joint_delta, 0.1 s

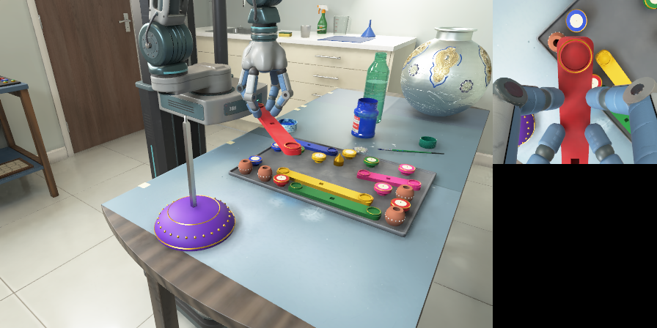R joints 87 -93 8 115 -1 57 -4, 398 -130 211, 1 1 -100, 98 18 1, 38, tips 0 -28 156, 29 0 156, 0 29 156, -28 0 156. Torso joints 580. Base. Camera 913 -748 458, -61 66 -45, 73 68 -1

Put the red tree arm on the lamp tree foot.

R508576486442510575569485t500516492i475500487m500475487r524500488 B500500500
